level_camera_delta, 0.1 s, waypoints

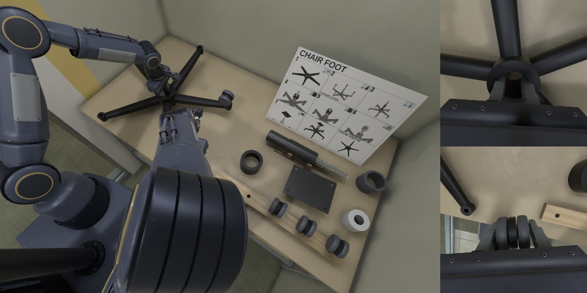R -104 602 267, 0 100 9, 96 3 -28, 54. L -254 671 604, -1 99 14, -41 12 -90, 27. Base. Camera 743, -2 89 45, 100 2 0

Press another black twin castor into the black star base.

R413507545502496500490 L500505499499495499508 B500501500
